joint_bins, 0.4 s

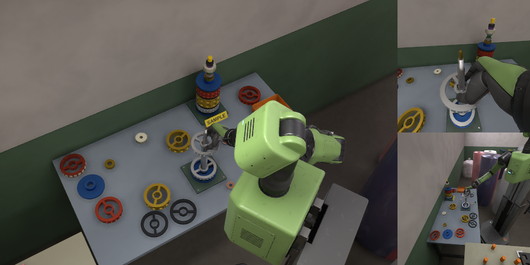R joints -29 41 115 -45 98, 399 -348 241, 43 32 -85, 60 -80 0, 19, tips 15 24 124, 16 71 125, 7 45 62, -10 43 56. Torso joints 883. Base. Camera -18 472 1590, 28 -51 -81, -86 -50 2

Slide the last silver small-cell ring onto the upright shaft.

131 119 114 141 117 11 128 128 128 128 128 128 128 128 128 128 128 128 128 128 128 128
